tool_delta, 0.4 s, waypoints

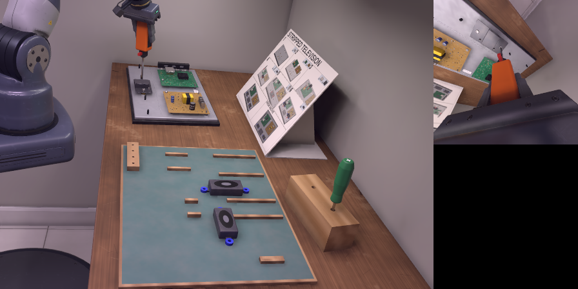R -174 447 1473, 15 93 34, -92 0 39, 42. Base. Camera 635, 7 48 87, 99 -14 0

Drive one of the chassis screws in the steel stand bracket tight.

R498498484499500497490
